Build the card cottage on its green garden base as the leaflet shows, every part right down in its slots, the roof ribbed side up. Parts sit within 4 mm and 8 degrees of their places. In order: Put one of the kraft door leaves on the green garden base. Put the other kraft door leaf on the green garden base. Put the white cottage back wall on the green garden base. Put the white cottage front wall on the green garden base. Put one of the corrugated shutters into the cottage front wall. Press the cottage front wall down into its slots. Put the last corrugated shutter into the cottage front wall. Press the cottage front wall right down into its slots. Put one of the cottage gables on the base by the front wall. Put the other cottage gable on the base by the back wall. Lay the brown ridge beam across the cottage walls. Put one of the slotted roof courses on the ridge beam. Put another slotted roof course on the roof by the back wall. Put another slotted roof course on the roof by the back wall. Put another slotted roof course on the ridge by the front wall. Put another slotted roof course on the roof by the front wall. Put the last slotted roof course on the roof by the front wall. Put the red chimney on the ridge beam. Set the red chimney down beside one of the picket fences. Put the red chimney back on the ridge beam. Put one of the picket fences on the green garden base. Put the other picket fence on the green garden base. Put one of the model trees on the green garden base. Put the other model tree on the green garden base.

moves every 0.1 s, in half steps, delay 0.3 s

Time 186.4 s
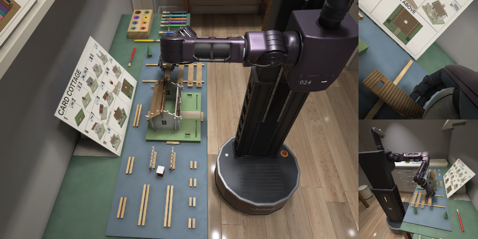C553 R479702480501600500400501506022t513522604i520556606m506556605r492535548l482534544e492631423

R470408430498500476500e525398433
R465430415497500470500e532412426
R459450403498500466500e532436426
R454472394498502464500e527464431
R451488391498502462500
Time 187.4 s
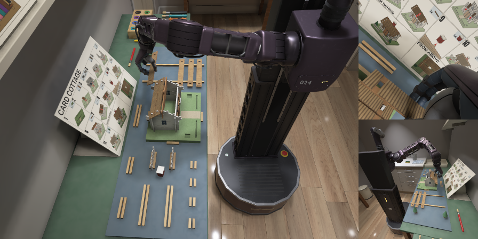C553 R463677441547588497412548506022t513522604i520556605m506556605r492535548l482534544e501604394

R477524415497502472500e487520518
R493532434498502478500e486528513
R505540448499502484500e490524510
R514540465498500488500e491516510
R517532481
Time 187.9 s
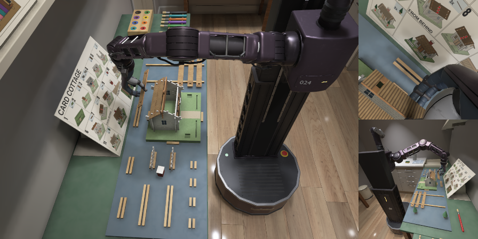C553 R456682420568573495427568506022t513522604i520556605m506556605r492535548l482534544e499608395

R517522491
hold
hold
hold
hold
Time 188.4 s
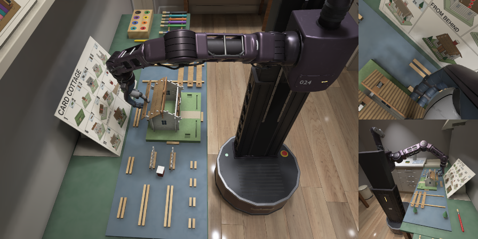C553 R459690414573568495432574505022t513522604i520556605m506556605r492535548l482534544e498611395

hold
hold
R502500502
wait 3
R506500499500502500500
R510504500
hold
hold
